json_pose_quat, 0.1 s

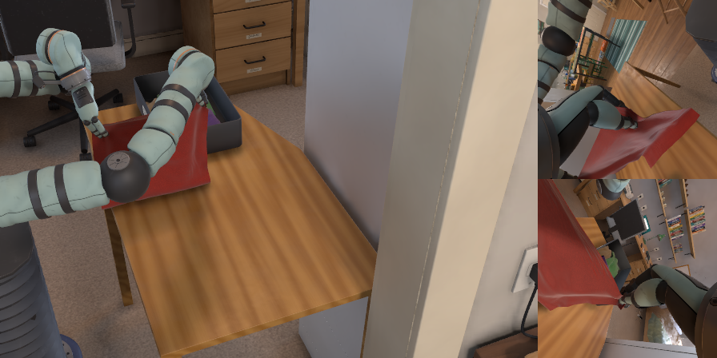R 627 22 1044, 34 11 -93, -3 99 11, 0, tips 12 40 104, 19 42 106, 2 39 105. L 396 25 1017, 31 12 -94, -3 99 11, 0, tips 11 -34 106, 18 -40 105, 4 -40 107. Base. Camera 282 -1249 1877, 29 72 -63, 93 -37 0
{"right": {"position": [0.627, 0.022, 1.044], "rotation": [0.174, -0.006, 0.983, 0.057], "gripper": 0.000, "thumb": [0.012, 0.040, 0.104], "index": [0.019, 0.042, 0.106], "middle": [0.002, 0.039, 0.105]}, "left": {"position": [0.396, 0.025, 1.017], "rotation": [0.158, -0.007, 0.986, 0.058], "gripper": 0.000, "thumb": [0.011, -0.034, 0.106], "index": [0.018, -0.040, 0.105], "middle": [0.004, -0.040, 0.107]}, "base": [0.000, 0.000, 0.000]}

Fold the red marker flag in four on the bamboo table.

{"right": {"position": [0.626, 0.005, 1.030], "rotation": [0.170, -0.012, 0.983, 0.074], "thumb": [0.015, 0.061, 0.095], "index": [0.015, 0.026, 0.098], "middle": [0.004, 0.033, 0.101]}, "left": {"position": [0.396, 0.010, 1.002], "rotation": [0.158, -0.010, 0.985, 0.072], "thumb": [0.015, -0.060, 0.095], "index": [0.016, -0.026, 0.098], "middle": [0.004, -0.031, 0.101]}}
